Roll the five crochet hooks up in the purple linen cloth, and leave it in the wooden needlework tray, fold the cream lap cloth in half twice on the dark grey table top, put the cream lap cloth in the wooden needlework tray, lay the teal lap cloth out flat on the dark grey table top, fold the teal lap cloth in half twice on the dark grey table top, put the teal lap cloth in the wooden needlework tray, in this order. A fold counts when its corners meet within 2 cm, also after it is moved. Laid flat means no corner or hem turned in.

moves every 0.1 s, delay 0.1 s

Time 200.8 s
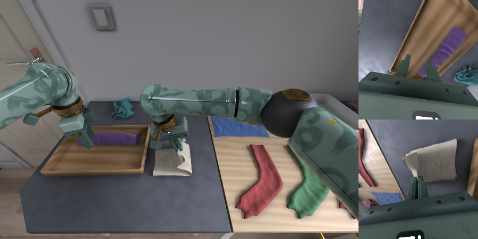C542 R501607326529596499404529505004e553545302 L428595330500600501468499595039e380556276 E500542

R488508499
R489509499501501498500
R490510499
R490510499501501499500
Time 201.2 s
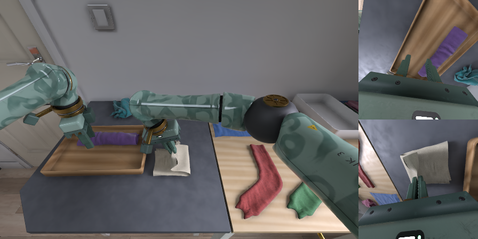C542 R496611327533595499406533506004e545547301 L428595330500600501468499595039e380556276 E500542

R490511499500500499500
R491510500500500499500
R493509500501501499500
R494507499
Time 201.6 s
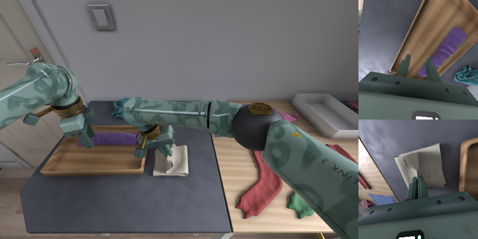C542 R492616327534594499406534507004e539550299 L428595330500600501468499595039e381556276 E500542

R497503499500500499500
hold
hold
R498500499
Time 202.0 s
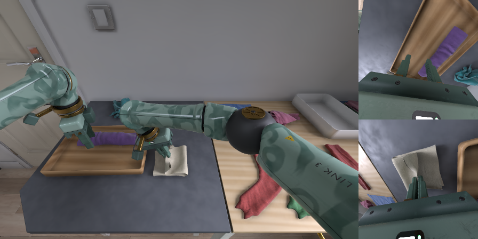C542 R491617327535594499407535507004e536552298 L428595330500600501468499595039e381556276 E500542

R496501499
R494503498500499499500
R494503498
R494504498500499499500
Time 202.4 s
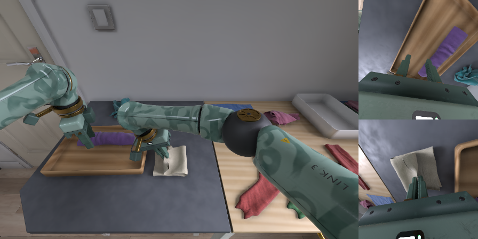C542 R489618326536593499407536506004e534552297 L428595330500600500468500595039e380556276 E500542

R494505498
R494506498500498500500
R495506498500498502500
R497506498
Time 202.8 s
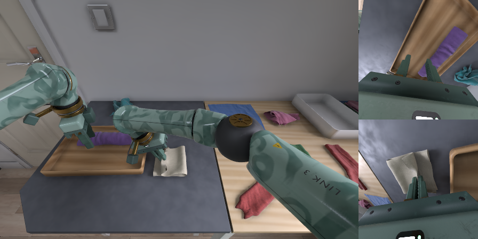C542 R486621326536593499407536504004e530554295 L428595330500600501468499595039e381556276 E500542

R498505499500499502500
hold
R500500500500500500500
hold
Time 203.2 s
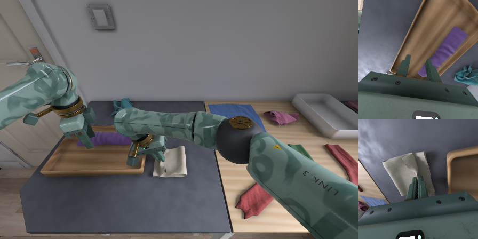C542 R485623326534594500406534503004e530555295 L428595330500600501468499595039e381556276 E500542

hold
R500499499500500500511
hold
hold
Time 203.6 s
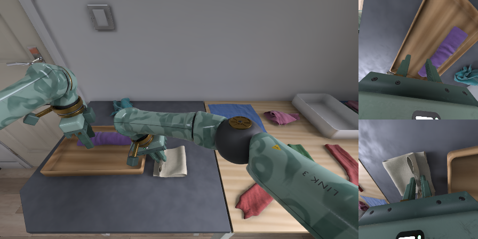C542 R485623325534594499406534503015e530555295 L428595330500600501468499595039e381557276 E500542

hold
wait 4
R499500499500500503500
R499500498500500505500
R498500496500499508500
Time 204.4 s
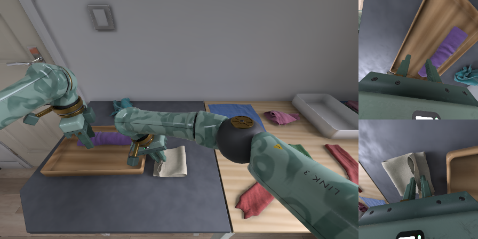C542 R485623325531595500405531503015e531555295 L428595330500600501468500595039e381557276 E500542

R497500495500499510500
R497500495499499510500
R496500495499499510500
R494500494500500509500
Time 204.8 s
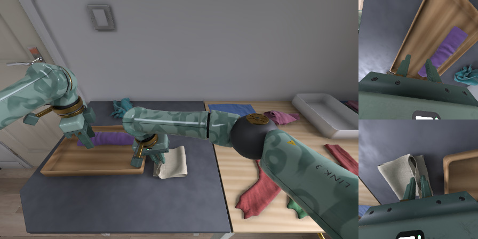C542 R484623323518598500402518502015e539556298 L428595330500600501468500595039e380557276 E500542

R493500493500500509500
R492500493500500508500
R493499494500500507500
R492499496500500505500
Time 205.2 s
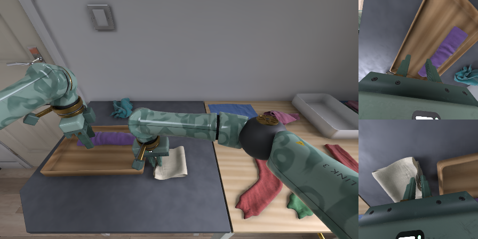C542 R481623321506600500400506502015e545558299 L428595330500600501468500595039e380557276 E500542

R492500497500500503500
R492499497500500502500
R493496497500500502500
R496492498
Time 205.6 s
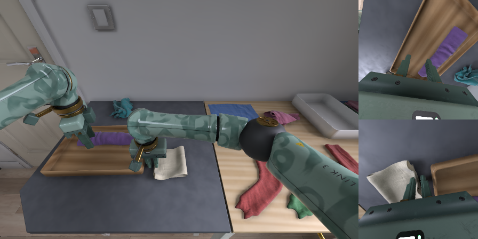C542 R477623320501600500400501502015e545559299 L428595330500600501468500595039e381557276 E500542

R498488499
R499485500
R500483500
R501483500
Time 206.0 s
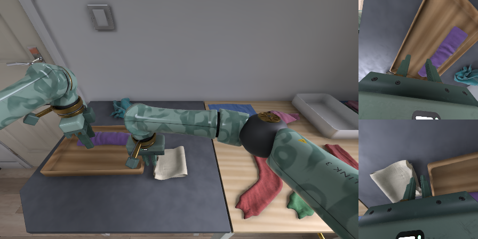C542 R476617319500600500400500502015e545557299 L428595330500600501468499595039e381556276 E500542

R501483501
R501486500
R501490499
R500494500
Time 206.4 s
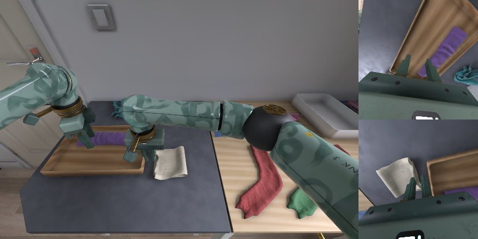C542 R477611320500600500400500502015e546552300 L428595330500600501468500595039e381556276 E500542

hold
hold
hold
R509497500500499500500 L504500500500496500500
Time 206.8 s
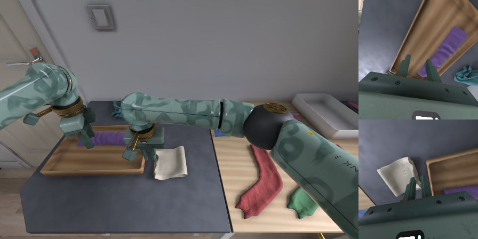C542 R476610320500600500400500502015e546551300 L428595330500600500468500595039e381557276 E500542

R519495500500498500500 L508501500500493500500
R528492501500496501500e529500504 L511501500499490500500
R533491501500495500500e534500503 L513501499499487500500
R537490501500495500500 L516502499500485500500
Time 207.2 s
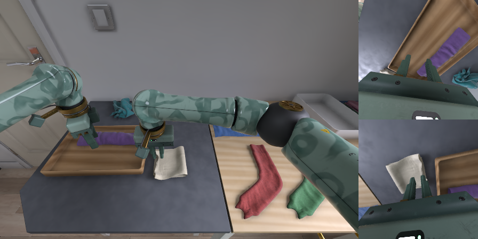C542 R485608320499600500400499498015e553551301 L431596330500600500457500590039e382556278 E500542

R538490501500495500500 L518503499500485500500
R538490501500495500500 L519502500500485500500
R538490500499495499500 L521503500500485500500
R538490500499495499500 L522503500500485500500
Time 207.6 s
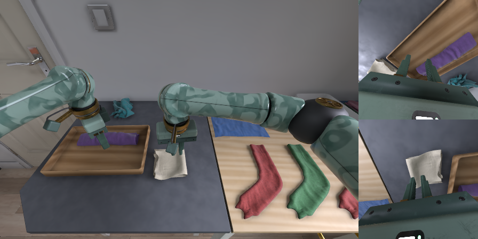C542 R504603320499600500401499490015e573549301 L440597330500600500435500576039e386555282 E500542

R538491500500495499503 L523503501500486500500
R538492500500493500500e534500491 L523504501500486500500
R538494500500491500503e533503489 L523504500500485500500
R539495499500490499500e533502487 L523503500500485500500
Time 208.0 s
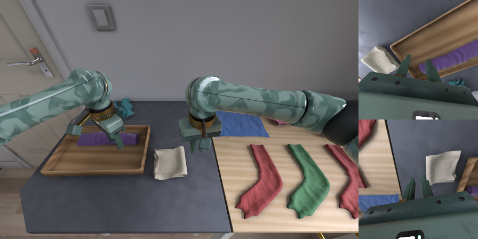C542 R518600320499600500402499481021e585548298 L449599330500600500422500563039e390555286 E500542

R539496498499490499504 L523503500500485500500
R539496498499489499500 L523503500500485500500
R539496497500489499503 L523504501500485500500
R540496497500489499500 L523504501500485500500e516503510
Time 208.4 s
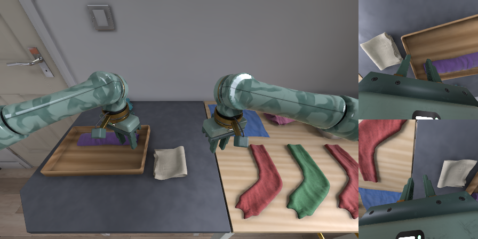C542 R535599319499600500406499466028e599549291 L459601330500600499410500543039e397554291 E500542

R539496498500489499503 L523503500500486500500
R538497498500489500500 L522505500500486500500
R538496497500489500504 L521506501501486500500
R539496497500490499500 L519508502501486500500
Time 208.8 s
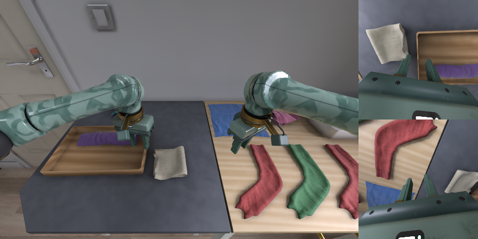C542 R553597318499600501414499449035e615549279 L470603330499600500402500520039e406554296 E500542

R536496498499490499500 L517510502500487500500
R530497499499492499500 L513509502500489499500
R523498499500494499500 L510507501500492499500
R513498499 L505504500500496500500
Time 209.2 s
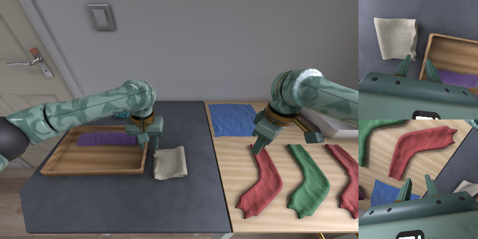C542 R566596317499600500421499439035e620549272 L475607331500600499400500504039e410555298 E500542

R504499499500499500500 L502501500
L500500500501500500500
L500499500
hold
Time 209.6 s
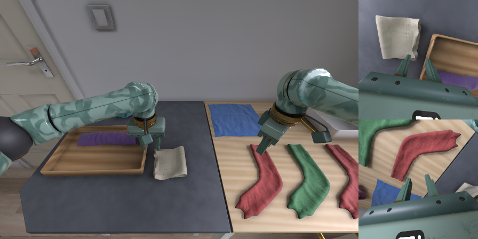C542 R568595317499600500422499438035e622549270 L477608331500600500400500502039e412556298 E500542

hold
L500500499500504500500
L501501499500508500500
L502501499500511500500
L502501499500514500500
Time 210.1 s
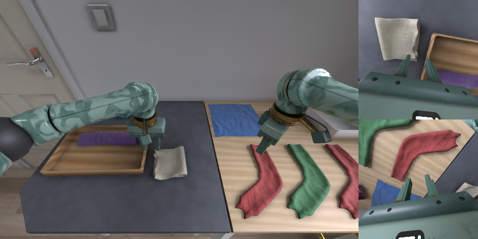C542 R568595317500600500422500438035e622549270 L477608331500600500400500508039e412556298 E500542

L501502499500515500500
L501502499500516500500
L502501499500516500500
L502501499500516500500
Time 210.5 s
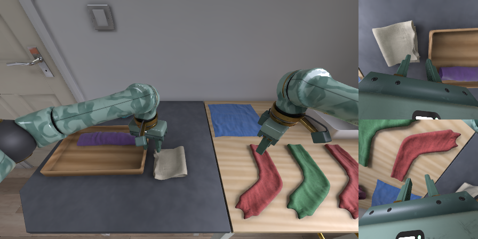C542 R568595317500600500422500438035e622549270 L477609331500600500404500530039e413558298 E500542

L502502498500516499500e502509498
Re499504500 L502502498500516499500
L502501499501516500500
L502502499500516500497
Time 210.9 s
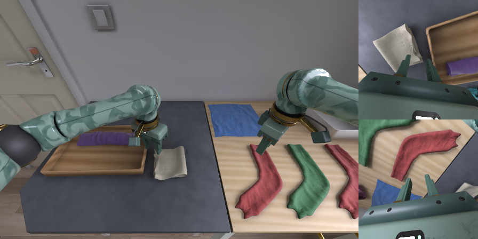C542 R568596317500600500422500438035e622549271 L478610331500600500414501552039e413561298 E500542

L502502499500516500500
L502502499500515500500
L502501499500515500500
L502501499500516500500
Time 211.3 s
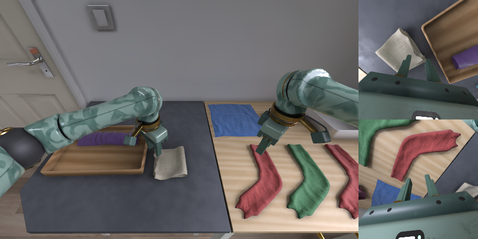C542 R568596317500600500422500438035e622550270 L479611330500600500429500571036e415563297 E500542

L502502498501516500500
L502502498501516500500
L502501499500516500500
L502501499500516500500e503508499
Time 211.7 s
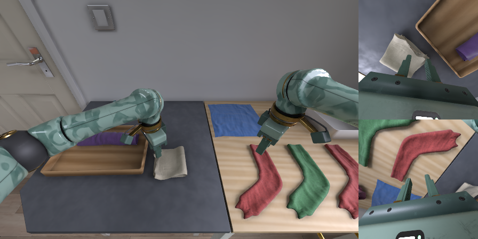C542 R568596317500600500422500438035e622550271 L480612330500600500448500586036e415565297 E500542

L502502499500516500500
L502502499500516500500
L502501499500515499500
L502502498500515499500
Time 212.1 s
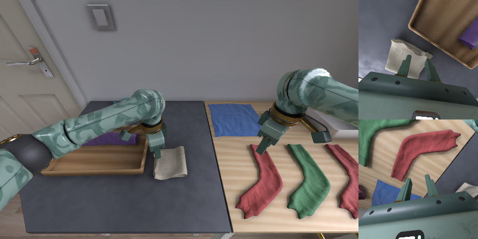C542 R568595317500600500422500438035e622550270 L481612329500600500471500596036e417567296 E500542

L502502499500516500500
L502501499500515500500
L501501499501512500500
L501501499501509500500
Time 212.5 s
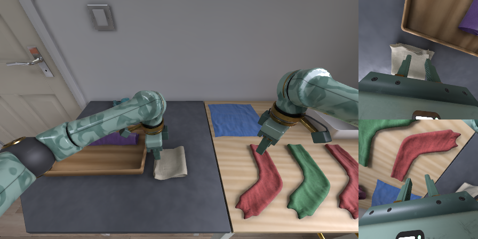C542 R568595317500600500422500438035e622550270 L482613329500600499493501600036e418569296 E500542

L501500499500505500500
hold
hold
hold
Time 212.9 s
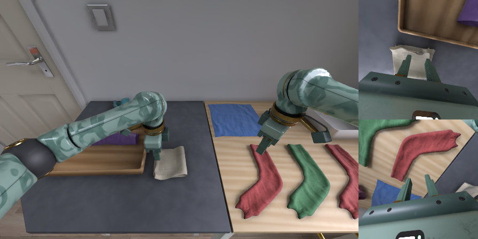C542 R568595317500600500422500438035e622550270 L482613329500600500502500600036e418570296 E500542

L500500495500500500512
L500501490500500500537
L501502486
L501503484500500500526e497505496
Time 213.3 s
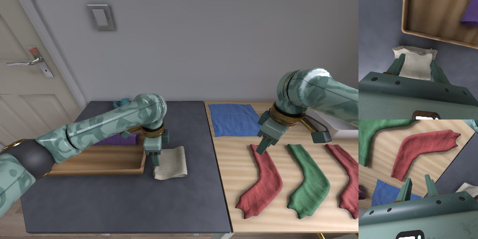C542 R568595317499600500422500438035e622550270 L482614326500600500502500600073e417570296 E500542

L501504484
L501505486
L501506490
L500507494
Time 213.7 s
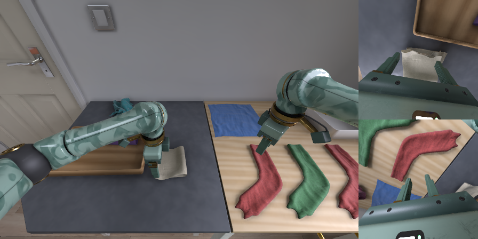C542 R568596317500600500422500438035e622550271 L483616320500600500502500600091e415572294 E500542

L500508496
L500509497
L500509498
L500508498
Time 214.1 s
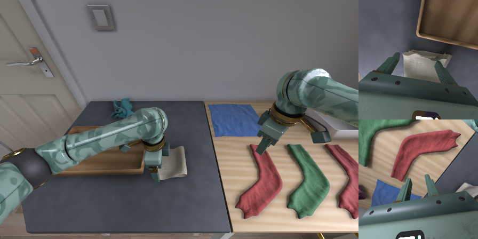C542 R568596317500600500422500438035e622550271 L483621319500600500502500600091e415576292 E500542

L500507498
L500505498
L500503499
hold
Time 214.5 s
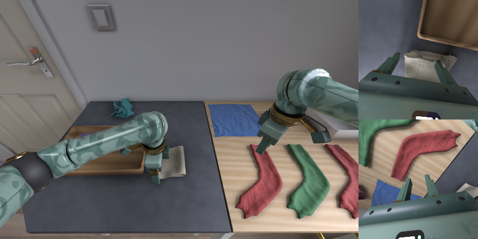C542 R568596317500600500422500438035e622550270 L483623318500600500502500600091e415577291 E500542

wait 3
L500499500
L500499501
L500499503
L500499503
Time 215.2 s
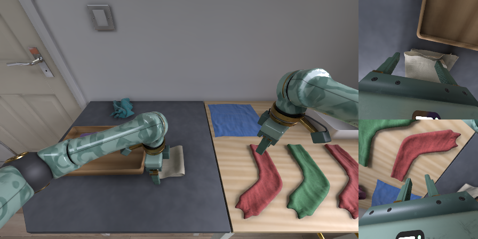C542 R568596317500600500422500438035e622550270 L483623319500600500502500600091e416577292 E500542

L500499503
L500499504
L500499504501500501500
L500499504
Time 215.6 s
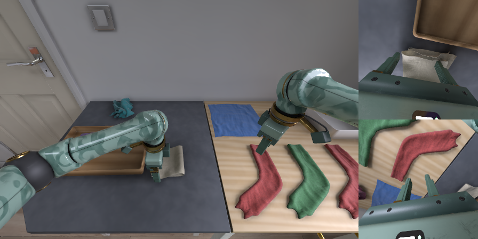C542 R568596317500600500422500438035e622550270 L483623321500600500502500600091e416577292 E500542

L500500503
L500500503
L500500503
L500499502
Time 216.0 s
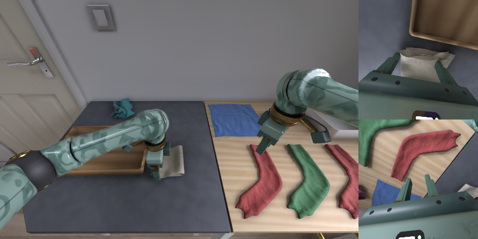C542 R568596317500600500422500438035e622550271 L483623322499600500502500600091e417577292 E500542

hold
L500499500
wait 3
L500500501
L500500502
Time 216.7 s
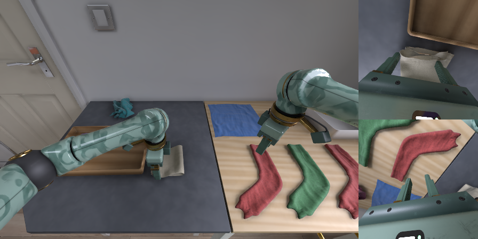C542 R568596317500600500422500438035e622550271 L483623323499600501502500600091e417576293 E500542

L500500502
L500499503
L500499503
L500499503499500499500
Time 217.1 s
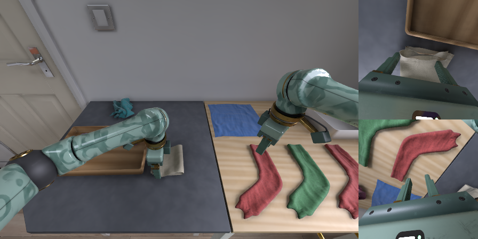C542 R568596317500600500422500438035e622550270 L483623324499600500502500600091e418576293 E500542

L500500502
L500500502500500500500
hold
hold
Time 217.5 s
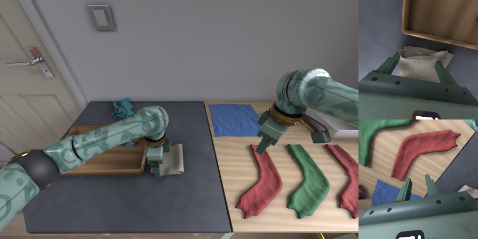C542 R568596317500600500422500438035e622550270 L483623325500600499502501600091e418576293 E500542

L500500500
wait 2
L500496500
L499493499
L499491499
